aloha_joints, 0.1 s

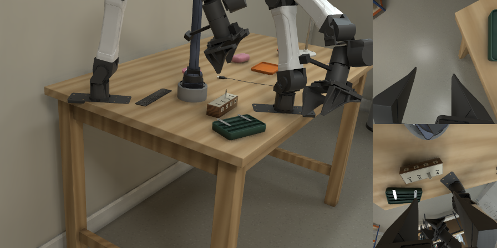R joints 83 10 90 54 89 22, 87 88 146, 3 45 -89, -88 43 19, 75. L joints -32 -22 138 44 62 85, 323 323 104, 51 -23 -83, -82 -42 -38, 75. Camera 1481 -11 565, -91 0 -41, -3 100 5
[-0.552, -0.382, 2.403, 0.765, 1.088, 1.486, 1.00, 1.450, 0.167, 1.574, 0.934, 1.547, 0.379, 1.00]

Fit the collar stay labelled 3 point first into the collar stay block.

[-0.552, -0.382, 2.403, 0.765, 1.088, 1.486, 1.00, 1.449, 0.161, 1.576, 0.922, 1.544, 0.379, 1.00]
